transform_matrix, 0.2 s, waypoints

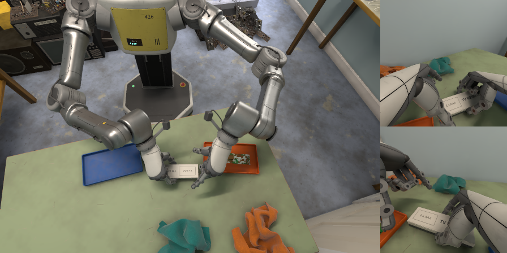R 739 119 31, 4 50 -87, 100 -6 1, 30, tips 13 18 134, 17 78 136, 7 49 68, -11 46 61. L 741 188 93, -4 -55 -84, -100 6 0, 75, tips 9 11 133, 17 -112 134, 7 -47 80, -11 -43 71. Base. Camera 900 137 742, -43 7 -90, 7 100 4
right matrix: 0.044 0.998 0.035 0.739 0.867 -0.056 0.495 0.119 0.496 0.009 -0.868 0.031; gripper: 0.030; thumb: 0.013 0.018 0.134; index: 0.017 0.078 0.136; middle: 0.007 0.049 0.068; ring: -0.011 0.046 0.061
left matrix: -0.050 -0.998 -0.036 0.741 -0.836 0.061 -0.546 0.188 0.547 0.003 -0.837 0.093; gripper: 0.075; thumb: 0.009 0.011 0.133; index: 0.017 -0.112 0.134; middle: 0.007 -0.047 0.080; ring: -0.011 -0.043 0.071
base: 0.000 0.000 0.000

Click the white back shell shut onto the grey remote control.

right matrix: 0.044 0.998 0.035 0.739 0.867 -0.056 0.495 0.119 0.496 0.009 -0.868 0.027; gripper: 0.014; thumb: 0.011 0.030 0.132; index: 0.019 0.064 0.133; ring: -0.011 0.047 0.061
left matrix: -0.053 -0.998 -0.032 0.743 -0.832 0.061 -0.552 0.210 0.553 -0.002 -0.833 0.111; gripper: 0.074; thumb: 0.009 0.010 0.133; middle: 0.006 -0.047 0.081; ring: -0.011 -0.044 0.071
